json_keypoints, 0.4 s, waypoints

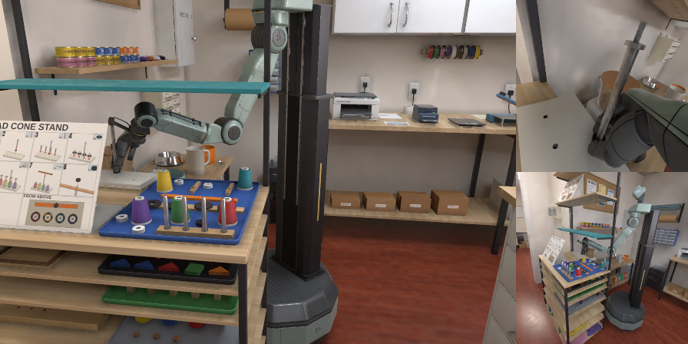R 690 -129 902, 36 -9 -93, -25 -97 0, 14, tips 25 38 149, 31 72 150, 8 71 148, -14 51 67. Base. Camera 1096 1294 1327, -57 -76 -31, -80 60 0
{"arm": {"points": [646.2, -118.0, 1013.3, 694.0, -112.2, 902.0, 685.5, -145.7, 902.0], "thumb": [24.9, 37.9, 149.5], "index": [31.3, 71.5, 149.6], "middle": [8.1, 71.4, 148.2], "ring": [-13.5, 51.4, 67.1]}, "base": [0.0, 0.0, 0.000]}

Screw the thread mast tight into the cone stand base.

{"arm": {"points": [639.6, -121.6, 1014.1, 687.2, -116.5, 902.7, 678.7, -149.7, 902.8], "thumb": [24.0, 38.0, 149.5], "index": [31.2, 72.0, 148.8], "middle": [8.1, 72.3, 148.2], "ring": [-13.5, 51.0, 67.7]}, "base": [0.1, 0.0, 0.001]}
